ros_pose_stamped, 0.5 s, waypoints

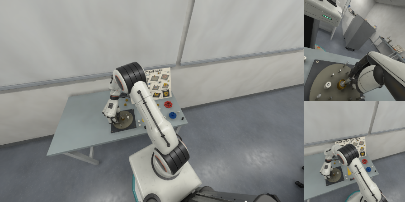R 517 184 43, -5 4 -100, -70 71 7, 2, tips 21 55 176, 34 76 178, 9 80 178, -14 61 80, -31 59 72. Camera 10 121 804, 56 -30 -77, -47 -88 0
pose: {position: {x: 0.5168, y: 0.1839, z: 0.0430}, orientation: {x: 0.380, y: -0.924, z: -0.029, w: 0.014}}
gripper: {position: 0.0016}
thumb: {thumb_x: 0.0209, thumb_y: 0.0546, thumb_z: 0.1762}
index: {index_x: 0.0344, index_y: 0.0755, index_z: 0.1784}
middle: {middle_x: 0.0087, middle_y: 0.0795, middle_z: 0.1775}
ring: {ring_x: -0.0142, ring_y: 0.0610, ring_z: 0.0796}
little: {little_x: -0.0310, little_y: 0.0590, little_z: 0.0721}

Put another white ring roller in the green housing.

pose: {position: {x: 0.5163, y: 0.1845, z: 0.0441}, orientation: {x: 0.379, y: -0.925, z: -0.028, w: 0.013}}
gripper: {position: 0.0080}
thumb: {thumb_x: 0.0210, thumb_y: 0.0508, thumb_z: 0.1771}
index: {index_x: 0.0344, index_y: 0.0792, index_z: 0.1787}
middle: {middle_x: 0.0086, middle_y: 0.0830, middle_z: 0.1779}
ring: {ring_x: -0.0146, ring_y: 0.0607, ring_z: 0.0796}
little: {little_x: -0.0302, little_y: 0.0585, little_z: 0.0727}
